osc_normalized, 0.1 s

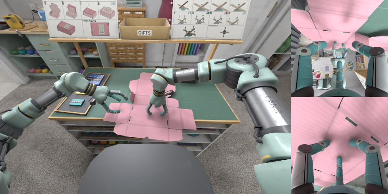R 496 -62 17, 0 2 -100, -100 7 0, 58, tips 0 -37 146, 32 19 146, -32 18 146. L 490 139 96, 8 -73 -68, 84 41 -35, 74, tips 0 45 147, 39 -23 147, -39 -22 147. Base. Head 0 46. Camera 101 2 546, 69 0 -72, 0 -100 0

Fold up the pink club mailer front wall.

[0.000, 0.000, 0.000, 0.000, 0.000, 0.000, 0.14, 0.000, 0.000, 0.000, 0.000, 0.000, 0.000, 0.000, 0.000, 0.000, -0.120, -0.067, -0.012, 0.023, -0.087, -0.069, -0.05, 0.000, 0.000, 0.000, 0.000, 0.000, 0.000, 0.000, 0.000, 0.000, 0.000, 0.000, 0.000, 0.000, 0.000]
